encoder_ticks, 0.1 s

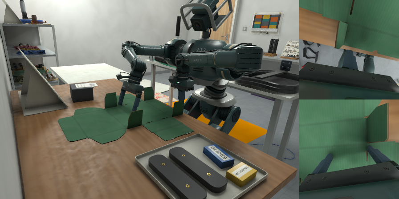R joints 94 21 -100 96 -106 74 -109, 514 -33 18, 34 4 -94, 13 -99 0, 109. L joints 105 42 -102 134 97 -83 90, 302 133 50, -1 5 -100, 0 -100 -5, 0. Torso joints 247. Base. Camera 965 806 399, -54 -77 -34, -82 56 3
3119,2287,905,3141,842,2884,813,109,3248,2520,884,3571,3157,1100,3076,0,247,0,0,2048

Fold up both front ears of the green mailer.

3113,2307,901,3138,841,2870,788,110,3248,2520,884,3568,3158,1100,3074,0,247,0,0,2048
